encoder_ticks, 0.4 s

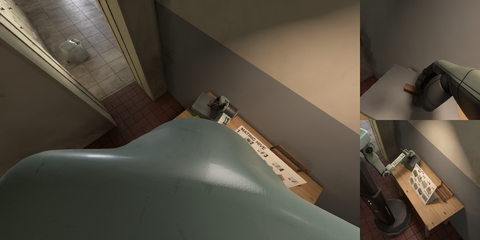R joints 24 5 104 19 -72 4, 598 -118 181, 11 32 -94, 93 -36 -2, 29, tips 19 32 149, 31 80 150, 9 81 149, -13 49 77. Torso joints 809. Base. Camera 87 15 966, 39 10 -91, 25 -97 0
2321,2101,3226,2260,1228,2091,29,19,32,149,31,80,150,9,81,149,-13,49,77,809,0,0,2048

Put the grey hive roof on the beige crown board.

2326,2105,3326,2255,1129,2121,33,19,29,149,31,83,150,9,84,149,-13,49,80,809,0,0,2048
